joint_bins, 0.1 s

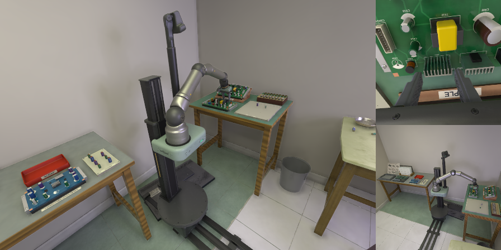R joints -98 53 -12 63 10 47 2, 19 736 57, 2 31 -95, -100 9 1, 50. Torso joints 466. Base. Camera 676 -655 607, -56 68 -47, 79 60 -8

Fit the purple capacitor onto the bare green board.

131 127 127 126 128 129 128 116 128 128 128 128
